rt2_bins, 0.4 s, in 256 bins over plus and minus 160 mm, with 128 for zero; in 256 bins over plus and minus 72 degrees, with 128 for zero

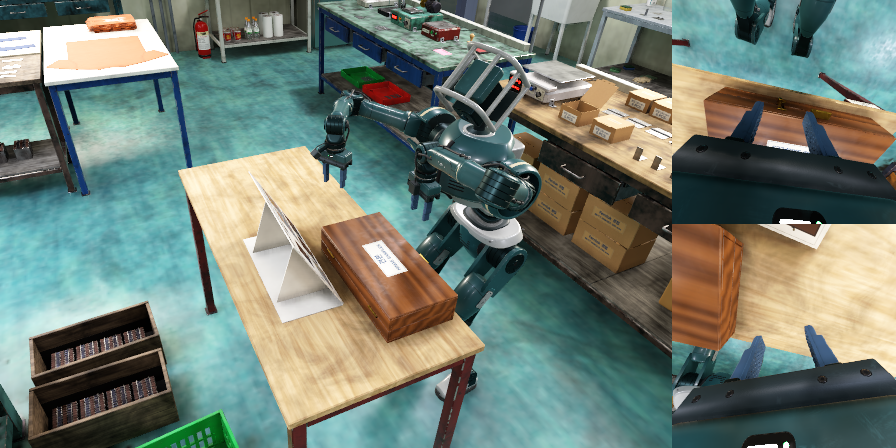R 443 -195 181, 0 0 -100, 51 -86 0, 56. L 270 80 184, 0 -1 -100, -1 100 -1, 56. Base. Camera 1060 1152 1066, -34 -74 -58, -91 41 2

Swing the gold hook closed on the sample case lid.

1 128 128 128 128 128 128 124 128 128 128 128 128 128 125 128 128 128
